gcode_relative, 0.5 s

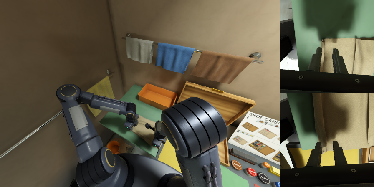R 288 -32 47, 0 1 -100, 97 -26 0, 23. L 346 161 51, -1 -1 -100, 97 -26 -1, 22. Base. Head 15 45. Camera 51 22 736, 68 18 -71, 26 -97 0

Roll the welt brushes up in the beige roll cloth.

T1 G91 G1 X-8.7 Y20.8 Z-9.5 A1.6 B6.7 C0.1 S15.0
T2 G91 G1 X-24.5 Y-34.8 Z-10.0 A2.0 B6.3 C0.0 S17.9
